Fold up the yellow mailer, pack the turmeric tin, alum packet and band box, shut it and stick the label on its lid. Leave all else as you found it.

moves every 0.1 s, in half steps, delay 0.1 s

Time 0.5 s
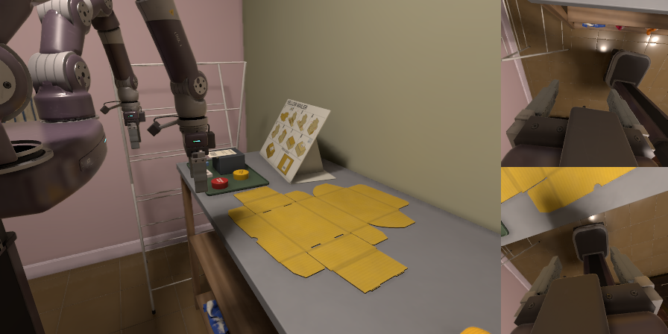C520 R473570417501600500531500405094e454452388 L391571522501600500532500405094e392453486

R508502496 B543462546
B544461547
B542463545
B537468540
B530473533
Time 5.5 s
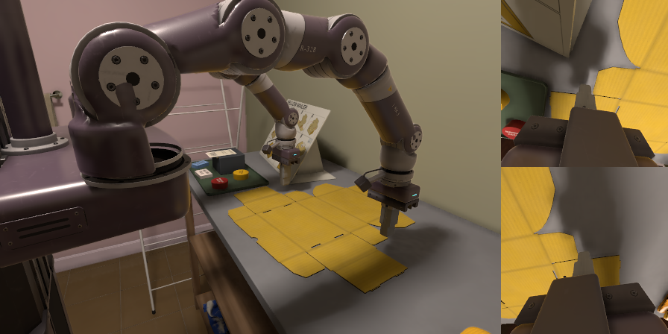C520 R581599401500600500550500414000e533496376 L530600488500600500551500414000e483498459

hold
hold
hold
R500516500 L503512494
R501532501 L506526492
R500536503501500501500 L506528492
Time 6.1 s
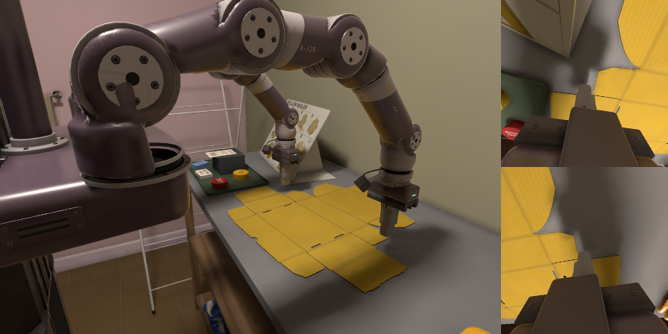C520 R580601401500600500550500414000e533499376 L530602487500600500551500414000e484502459

R500530503 L504522496
R499522499 L500516497
R499516499 L497514497
hold
R499504499
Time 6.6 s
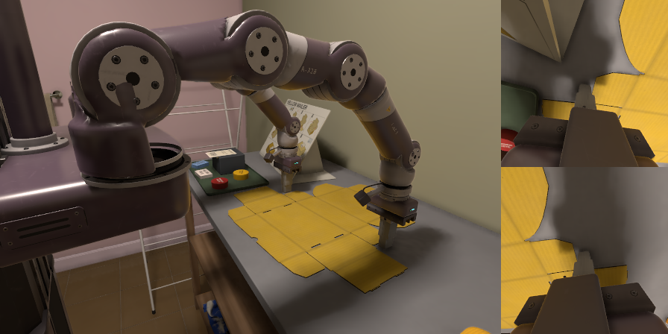C520 R581608401500600501550501414000e534506376 L531607486501600500551500414000e484506459

L497508497500500503500
hold
hold
R496504504 L500506494
R494502508 L502504490
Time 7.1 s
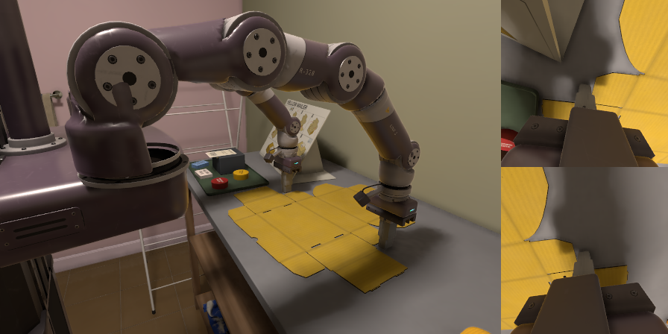C520 R581608401500600500550500414000e534506376 L531607486500600501551501414000e484506459

R491502511 L503502486
R491500511 L503500486
L502500490
hold
hold
